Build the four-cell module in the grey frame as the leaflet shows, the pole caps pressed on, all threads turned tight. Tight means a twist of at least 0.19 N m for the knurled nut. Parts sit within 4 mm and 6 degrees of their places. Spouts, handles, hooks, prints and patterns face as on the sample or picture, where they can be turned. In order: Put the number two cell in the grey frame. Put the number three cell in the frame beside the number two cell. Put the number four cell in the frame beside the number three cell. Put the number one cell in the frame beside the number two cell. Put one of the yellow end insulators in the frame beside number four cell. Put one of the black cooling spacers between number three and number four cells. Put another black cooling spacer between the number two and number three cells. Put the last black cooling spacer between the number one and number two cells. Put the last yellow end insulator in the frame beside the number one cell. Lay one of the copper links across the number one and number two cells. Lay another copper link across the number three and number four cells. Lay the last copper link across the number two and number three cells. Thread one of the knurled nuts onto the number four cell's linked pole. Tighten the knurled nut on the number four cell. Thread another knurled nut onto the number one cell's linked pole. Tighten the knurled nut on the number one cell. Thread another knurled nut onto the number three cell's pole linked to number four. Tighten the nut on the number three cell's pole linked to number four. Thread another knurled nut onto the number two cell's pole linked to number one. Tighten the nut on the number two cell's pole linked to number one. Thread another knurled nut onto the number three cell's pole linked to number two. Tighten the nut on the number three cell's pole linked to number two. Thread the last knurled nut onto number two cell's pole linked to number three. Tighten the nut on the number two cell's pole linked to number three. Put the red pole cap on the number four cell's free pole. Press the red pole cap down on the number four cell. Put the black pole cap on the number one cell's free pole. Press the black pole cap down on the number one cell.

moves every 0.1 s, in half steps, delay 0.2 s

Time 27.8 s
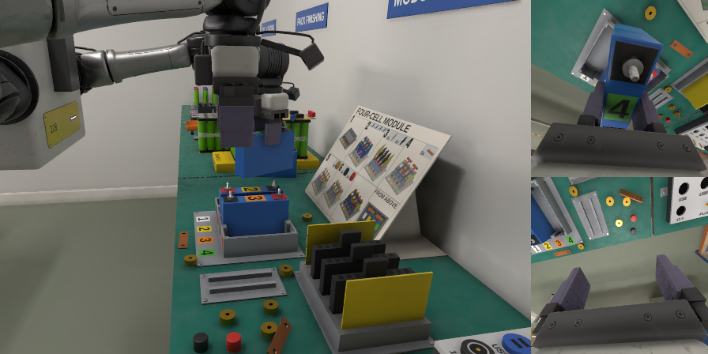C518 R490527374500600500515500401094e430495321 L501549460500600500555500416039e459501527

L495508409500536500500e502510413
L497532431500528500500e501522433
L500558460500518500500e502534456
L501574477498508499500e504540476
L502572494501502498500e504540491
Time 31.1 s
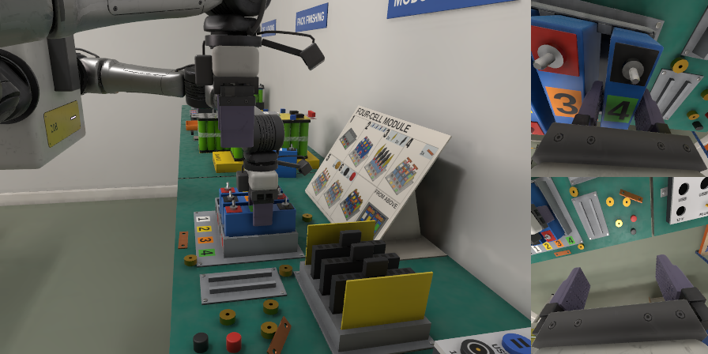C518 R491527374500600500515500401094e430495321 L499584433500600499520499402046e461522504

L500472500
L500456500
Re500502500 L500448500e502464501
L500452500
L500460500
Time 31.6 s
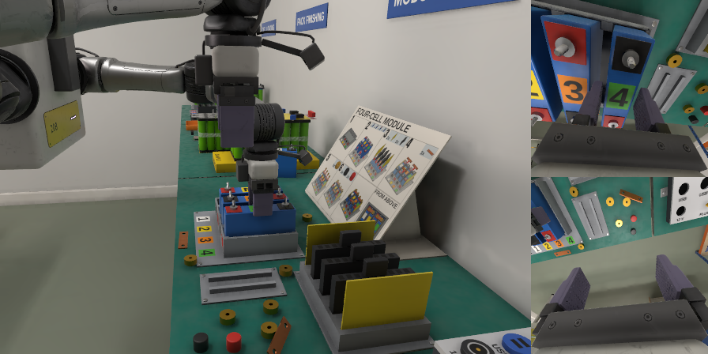C518 R491527374500600500515500401094e430495321 L499574433500600499520499402046e461517504

L500474500
L500484500
L500492500
hold
hold
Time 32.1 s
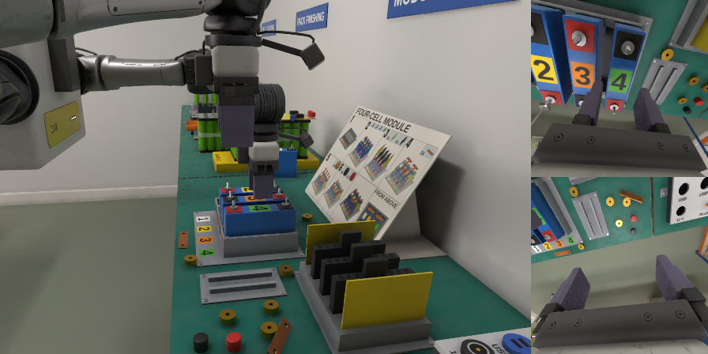C518 R491527374500600500515500401094e430495321 L499569433500600499520499402046e461513505

hold
B504500500
B515501500
B525502500
B528501500
B518500500
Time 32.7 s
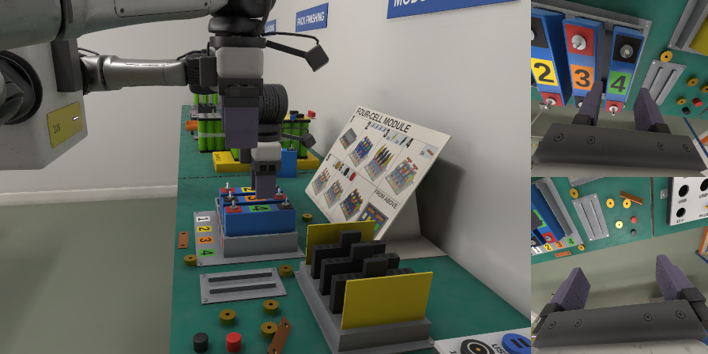C518 R495528375500600500515500401094e436495322 L504570434500600499520499402046e466513506

hold
hold
L488506500502500501500
hold
L509496501
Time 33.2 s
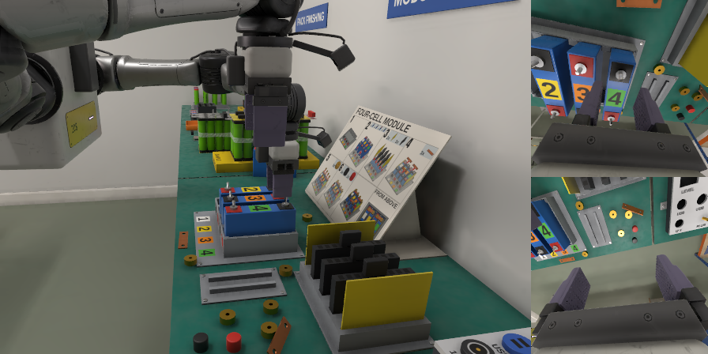C518 R500528376500600500515500401094e440495323 L508570435500600500520500402046e471514506

hold
hold
hold
hold
L503490514500512500500
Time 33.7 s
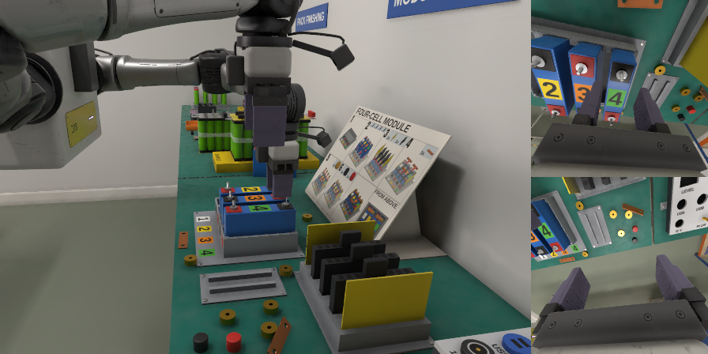C518 R500527376500600500515500401094e440495323 L509569435500600500520500402046e470513506

L501482534500526500512
L501484568500548500500
L503490595500570500500
L502496614500586500500e495496609
L501502623502592501500e488498614
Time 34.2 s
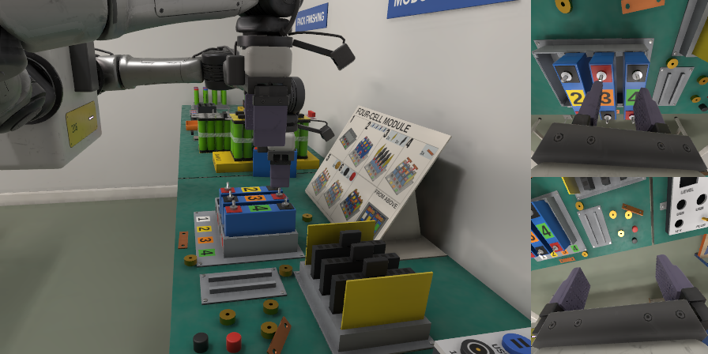C518 R500527376500600500515500401094e440495323 L509566448501600500486500401054e471512520

L502506625502594501500e482498608
L503506624502596501500
L503504624502596501500
L501502623500596500500
L501504623501596503500e459500592
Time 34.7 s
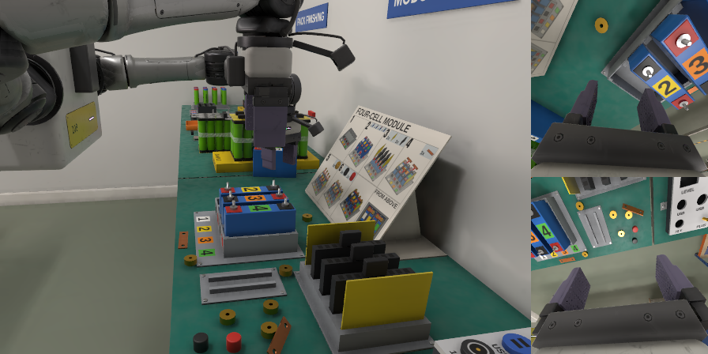C518 R500527376500600500515500401094e440495323 L510567482501600500415501448058e466512550

L503506624502596501500
L504504622500594500500
L503504624500596500500
L502504625502596501500e452500566
L503504624502596501500
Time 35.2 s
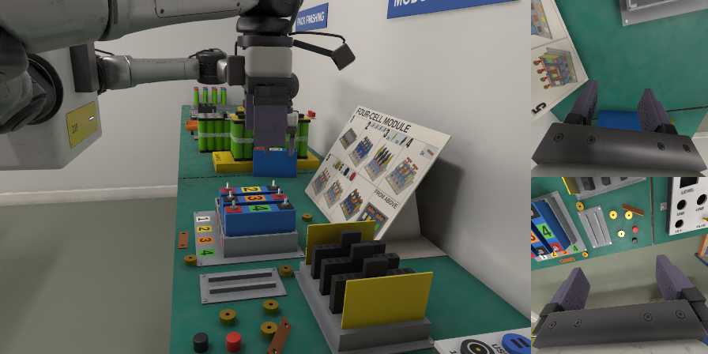C518 R500527376500600500515500401094e440495323 L511568515500600499406501533058e454514573

L504504622500594500500
L502504621500594500500
L502504611501586498500
L501504597501576498500e465502532
L502504578500562500500e477496521
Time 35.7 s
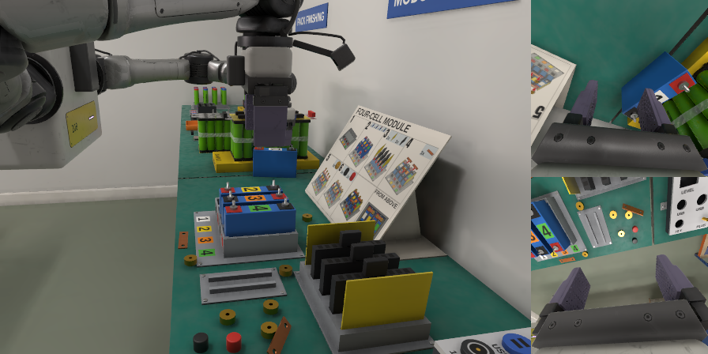C518 R500527376500600500515500401094e440495323 L512569548500600500463500593058e441516587

L501502560500548500500
L500502540500534500500
L501500524502520501500
L501500510
L501500503500502500500
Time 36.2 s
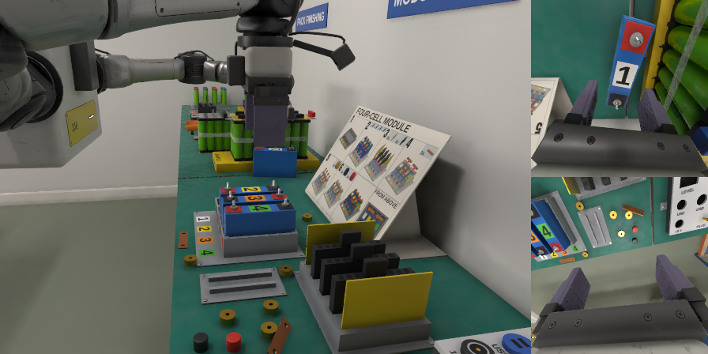C518 R500527376500600500515500401094e440495323 L512570563500600500503500600058e436516591

L500500500
hold
L501504498
L500520500
L498538499
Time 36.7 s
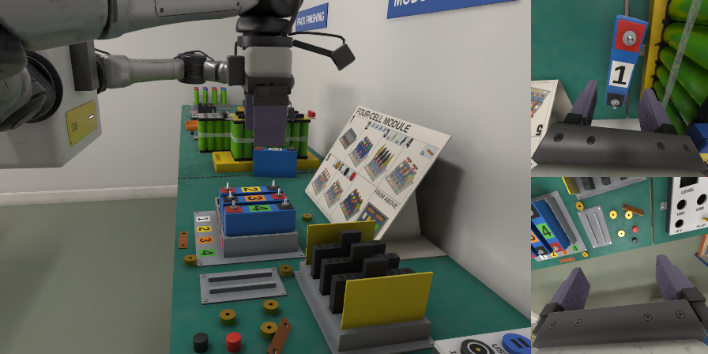C518 R500527376500600500515500401094e440495323 L512570563500600500504500600058e436516591

L497552501
L497556501501500498500
L500542500
L500526500
L500512500
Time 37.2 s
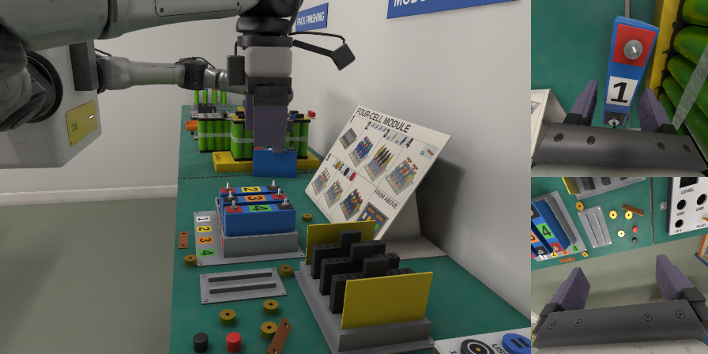C518 R500527376500600500515500401094e440495323 L512582563500600500504500600058e437521591

hold
hold
L500500500500500500471
hold
hold
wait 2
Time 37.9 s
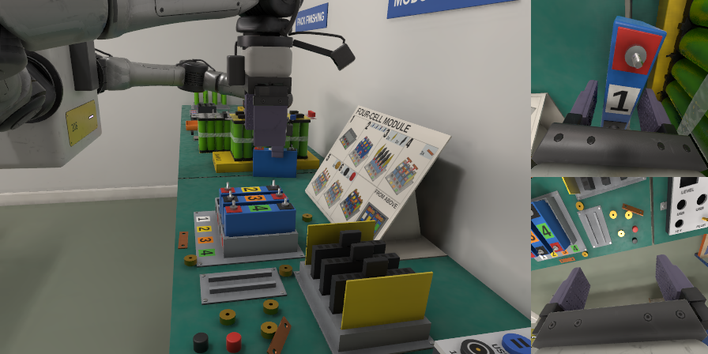C518 R500527376500600500515500401094e440495323 L512584563500600500504500600054e437522591

hold
hold
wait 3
L500482500
L500460500
L503426499e497464505
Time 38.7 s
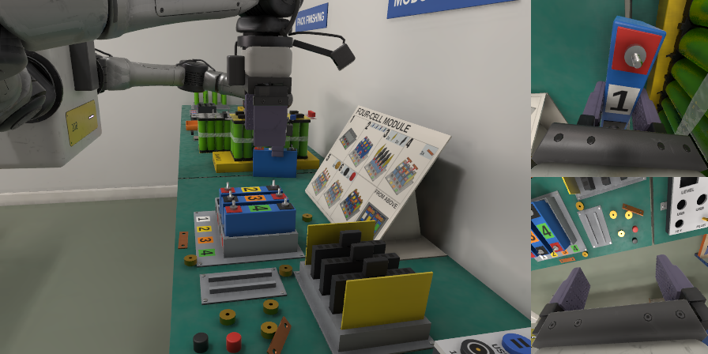C518 R500527376500600500515500401094e440495323 L512584563500600500504500600039e436522591

L505398503e495452504
L505392503e496452502
L504404501e494460501
L500428493500492500500e498470499
L497448483500480500500e502476497
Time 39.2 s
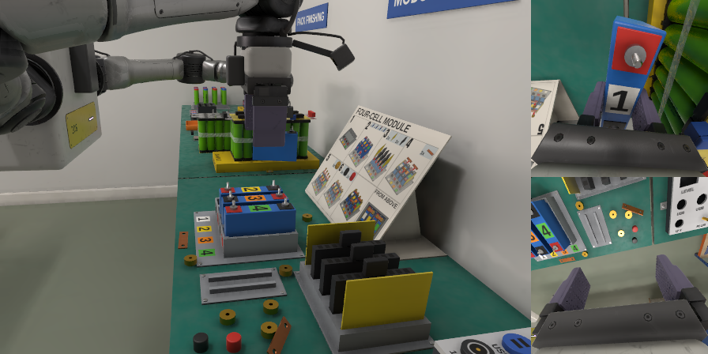C518 R500527376500600500515500401094e440495323 L512562563500600500504500600039e435512592

L493472467500464500500e506486494
L490488453500448500500e506494494
L486498441500438500500e510498492
L487500436500432500500e512492489
L487500436500430500500e517492485
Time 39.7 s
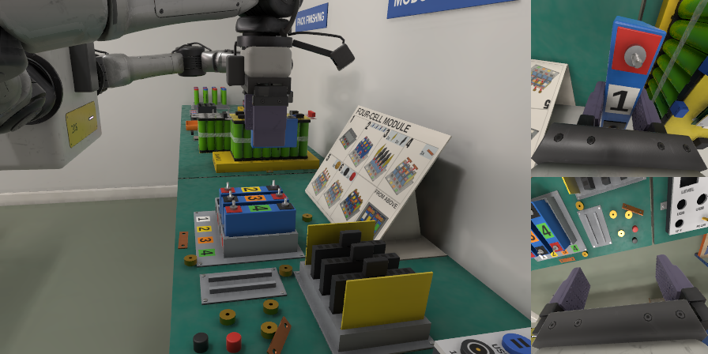C518 R500527376500600500515500401094e440495323 L509556554500600500472500596039e437510591

L486498438500428500500e517496485
L484500437499428502500e517496485
L485502435499428502500e518496483
L485500435500428500500e519494482
L485500435500428500500e521492478
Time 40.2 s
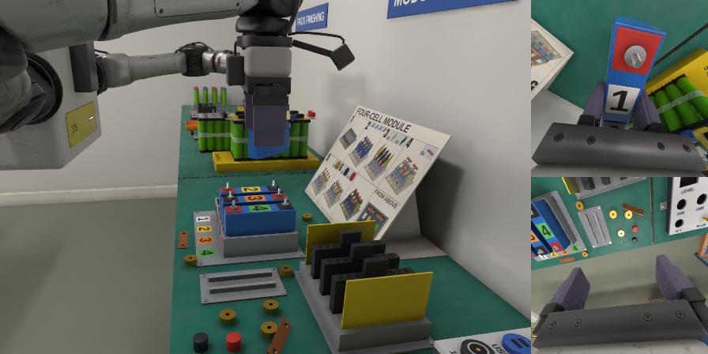C518 R500527376500600500515500401094e440495323 L505558537500600500418500558039e441509586

L485498435498428499500e523494477
L485500435498428499500e524496475
L485500435500428500500e526494471
L486500438499430502500e528496468
L487500436498430499500e525494469
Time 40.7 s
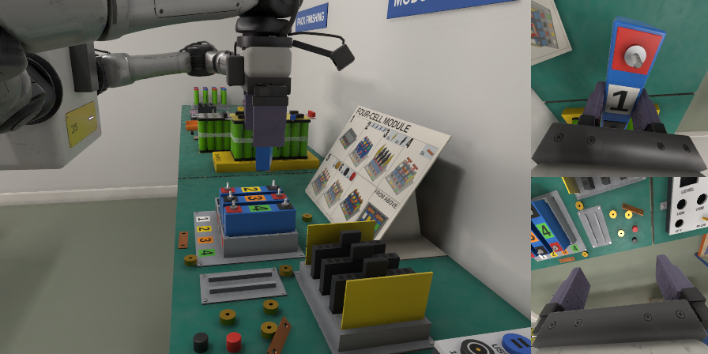C518 R500527376500600500515500401094e440495323 L500561519500600501400500493039e448508580

L485500435498428499500e525492466
L485500435500428500500e527494463
L484498437500428500500e527496463
L485498435498428499500e526494460
L485502435498428499500e527494455
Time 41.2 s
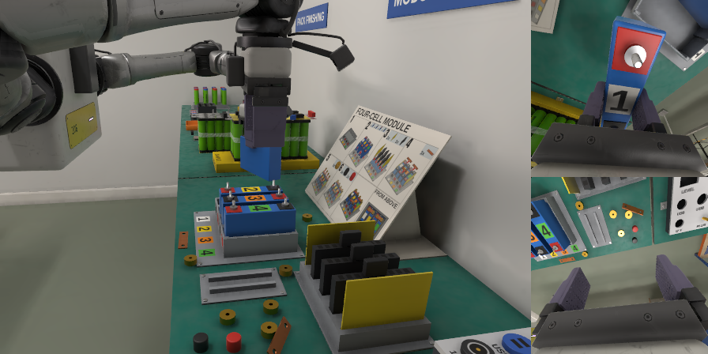C518 R500527376500600500515500401094e440495323 L495563501500600501426500433039e455507570

L485500435498428499500e526492453
L485498435498430499500e524496456
L487498439500434500500e522496455
L488500445500438500500e521492454
L491506456498450499500e515498467
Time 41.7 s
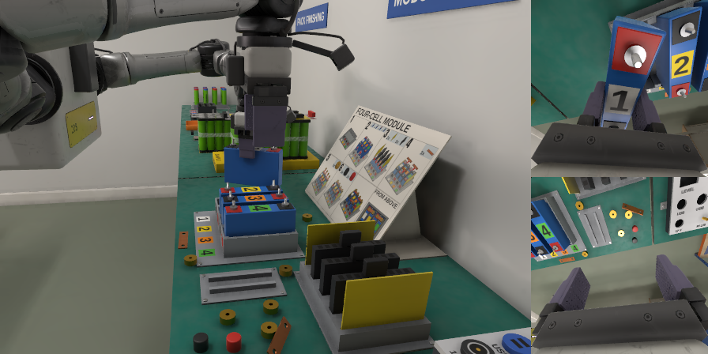C518 R500527376500600500515500401094e440495323 L491564484500600500484500401039e462507557

L493510467498462499500e511504476
L495514482500478500500e507508486
L499510494501492498500e504504491
L503502499501498498500e502500494
L502494501e500500500
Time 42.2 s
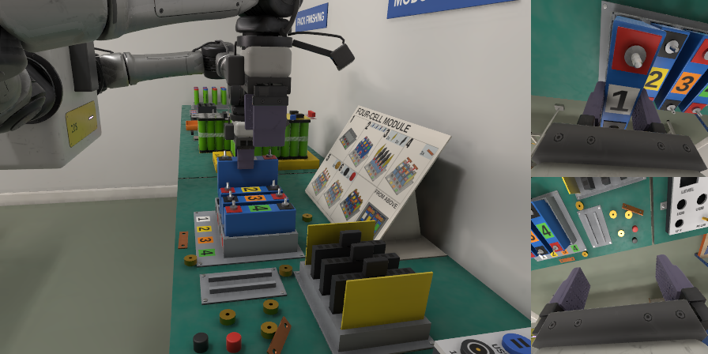C518 R500527376500600500515500401094e440495323 L488569474500600500520500402039e465508551

Le499494502
hold
hold
L503500499
L503510499
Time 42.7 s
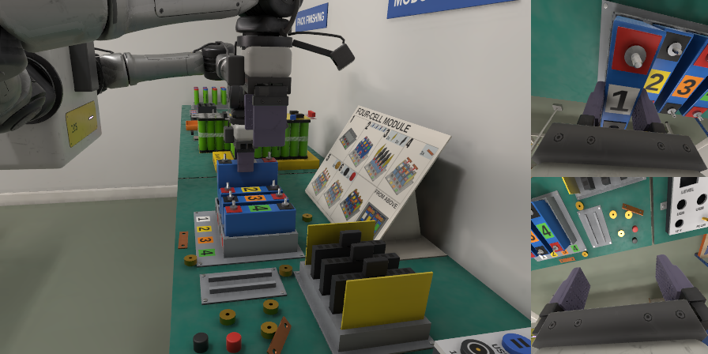C518 R500527376500600500515500401094e440495323 L488569475500600500520500402039e465508551

L502516501500500500500
L502518501
L502526501
L502534501
L502530501
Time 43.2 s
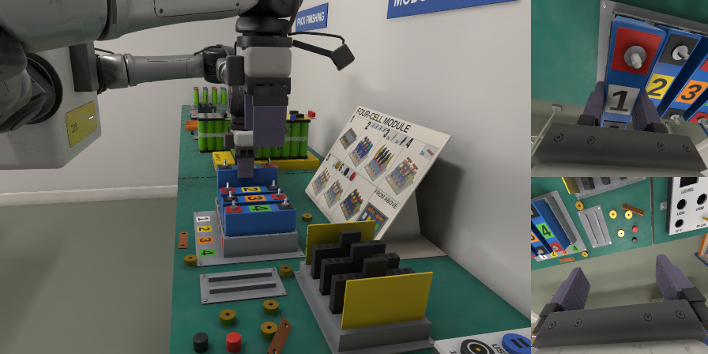C518 R500527376500600500515500401094e440495323 L488575475500600500520500402039e465512551

L502522501
L503512499e501506498
L503512499500500500510e501502498
Re499496502 L502506501500500500507e501498498
hold
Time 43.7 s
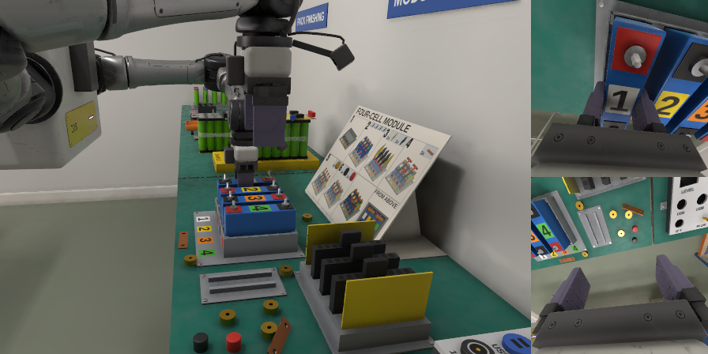C518 R500527376500600500515500401094e440494323 L488583474500600500520500402039e466516550

hold
hold
hold
hold
hold
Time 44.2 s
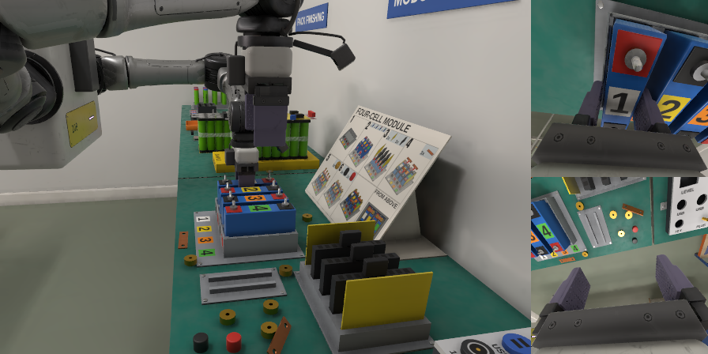C518 R500527376500600500515500401094e440494323 L489583475500600500520500402046e466516550

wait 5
R511508509500500500460 L500484500
R525516521500500500460 L500464500
R542528537500498500460 L500438500
R555538551 L499420504
R568548561500496500500 L500416514500502500500
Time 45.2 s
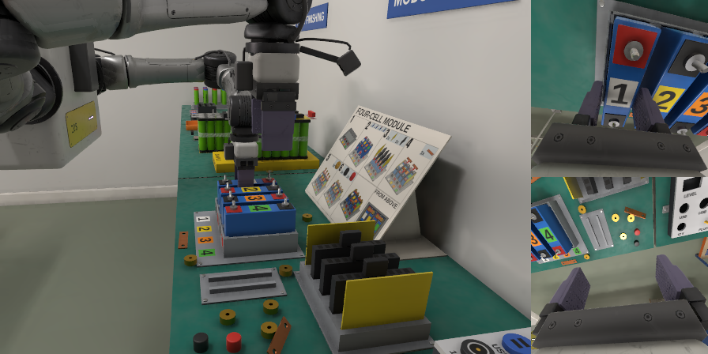C518 R505531380500600500516500401094e445493327 L488576475500600500520500402046e465512551

R575552568500496500460 L497426529500504500500e482452527
R578556570501496498460 L493440555500508500500
R577556569501498498460 L490454577500512500500
R570562565501498498460 L487464597500514500500
R563568558 L487468608500514500500
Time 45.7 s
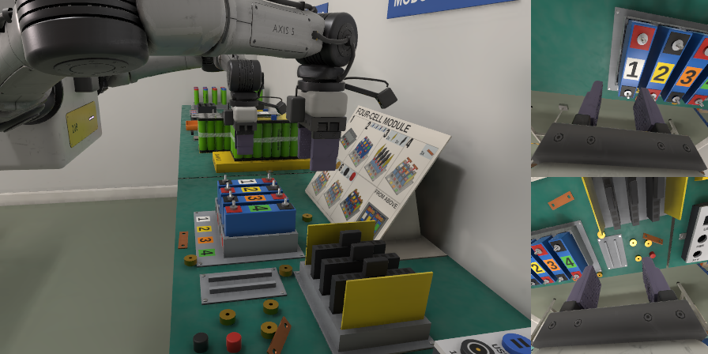C518 R525545398499600500518500402053e464493344 L487558486500600500514500401046e459502562

R548572543500498500500e545526556 L487468608500514500500
R534568529e530522541 L487470604502514501500
R519560515499498497500e519526522 L489474591502514501500
R508550505e511524509 L490478577502512501500
R503534502 L491480561500508500500
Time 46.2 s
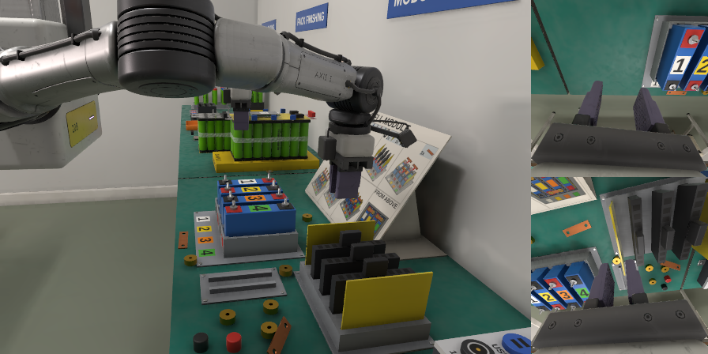C518 R537563408500600500520500402020e475500357 L484550514500600500501500400046e443500584

R502520501 L494486549500506500500
L497492534500504500500
R501502498 L498496518
L498498506
hold
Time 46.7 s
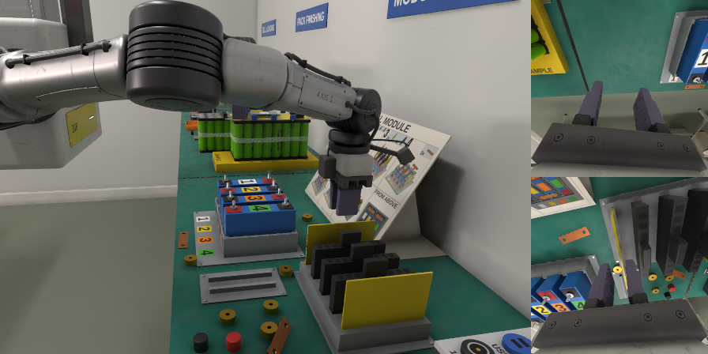C518 R537568408500600500520500402020e476503357 L482546525500600500496500400046e434500591

hold
R499512502
R499526502
R497534501 L500500500500502500500
R498534499502500501500
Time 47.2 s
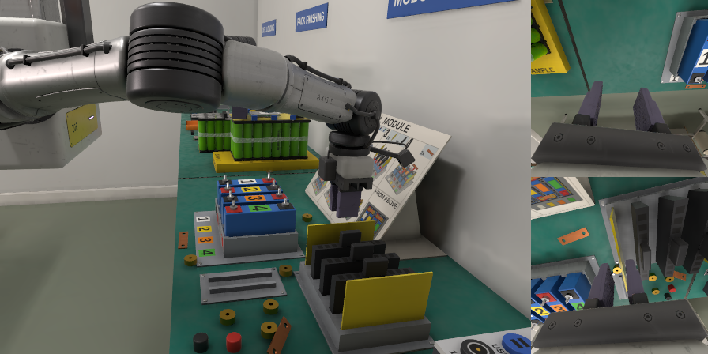C518 R537571409500600500520500402020e477504358 L482546525500600500496500400046e434500591

R498526499
R500516500
R500508500
hold
hold
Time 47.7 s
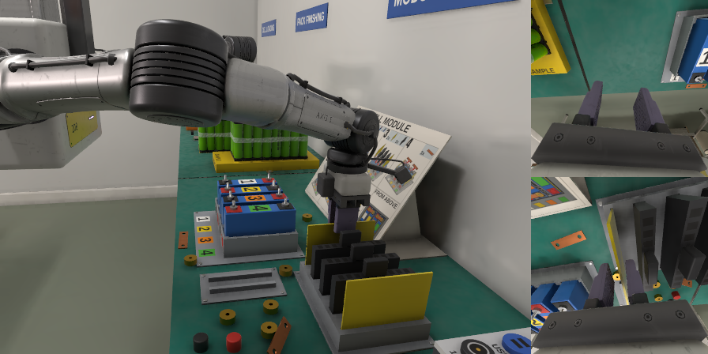C518 R537577408500600500520501402020e477507358 L482546525500600500495500400046e434500591

R500500500500500500480
hold
hold
hold
hold
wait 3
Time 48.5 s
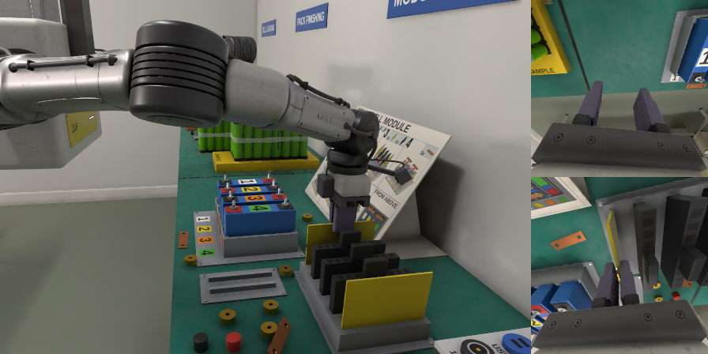C518 R537577408500600500520501402003e477507358 L482546525500600500495500400046e434500591

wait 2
R500486500
R500470500
R500462500
R500460500e496476499
R493454503e494470498 Le497492501
